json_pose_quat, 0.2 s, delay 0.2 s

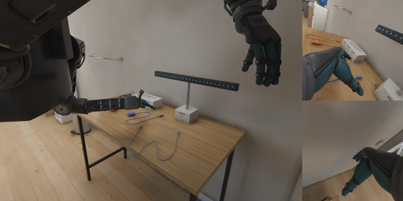R 619 -144 448, 8 6 -99, -13 -99 -7, 96, tips 15 -12 123, 21 106 124, 4 106 125, -13 107 122. L 405 480 125, 79 35 -50, 40 -92 0, 72, tips 15 12 123, 16 -105 124, 6 -43 76, -10 -40 69. Base. Camera 311 -525 523, 10 94 -34, 99 -10 0
{"right": {"position": [0.619, -0.144, 0.448], "rotation": [0.033, -0.997, 0.065, -0.039], "gripper": 0.096, "thumb": [0.015, -0.012, 0.123], "index": [0.021, 0.106, 0.124], "middle": [0.004, 0.106, 0.125], "ring": [-0.013, 0.107, 0.122]}, "left": {"position": [0.405, 0.480, 0.125], "rotation": [0.102, -0.848, -0.176, -0.489], "gripper": 0.072, "thumb": [0.015, 0.012, 0.123], "index": [0.016, -0.105, 0.124], "middle": [0.006, -0.043, 0.076], "ring": [-0.010, -0.040, 0.069]}, "base": [0.000, 0.000, 0.000]}

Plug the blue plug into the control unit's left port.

{"left": {"position": [0.439, 0.510, 0.098], "rotation": [0.084, -0.888, -0.185, -0.411], "gripper": 0.045, "thumb": [0.015, -0.006, 0.121], "index": [0.015, -0.084, 0.115], "middle": [0.006, -0.043, 0.074], "ring": [-0.010, -0.041, 0.066]}}
